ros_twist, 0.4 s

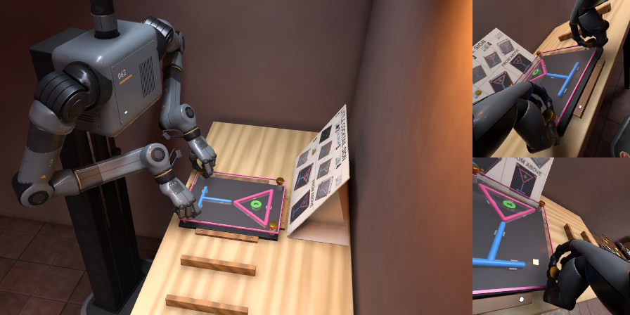R 283 -56 38, 0 2 -100, 93 -36 -1, 7, tips 16 30 107, 25 63 109, 6 44 69, -13 40 61. L 241 158 36, 0 0 -100, -95 31 1, 8, tips 16 -29 107, 25 -62 108, 6 -44 68, -13 -41 60. Base. Camera 797 -937 1006, -29 75 -59, 93 37 1

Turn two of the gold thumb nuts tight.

right_twist: {linear: {x: -0.001, y: 0.004, z: 0.001}, angular: {x: -0.01, y: -0.01, z: -1.17}}
right_gripper: {position: 0.006}
right_thumb: {thumb_x: -0.005, thumb_y: -0.024, thumb_z: 0.008}
right_index: {index_x: 0.002, index_y: 0.028, index_z: 0.012}
right_middle: {middle_x: 0.000, middle_y: 0.000, middle_z: 0.003}
right_ring: {ring_x: 0.000, ring_y: 0.000, ring_z: 0.002}
left_twist: {linear: {x: 0.003, y: -0.001, z: 0.001}, angular: {x: -0.01, y: 0.00, z: -1.14}}
left_gripper: {position: 0.006}
left_thumb: {thumb_x: -0.006, thumb_y: 0.030, thumb_z: 0.010}
left_index: {index_x: 0.002, index_y: -0.026, index_z: 0.010}
left_middle: {middle_x: 0.000, middle_y: 0.000, middle_z: 0.004}
left_ring: {ring_x: 0.000, ring_y: 0.000, ring_z: 0.003}
cmd_vel: {linear: {x: 0.000, y: 0.000}, angular: {z: 0.000}}
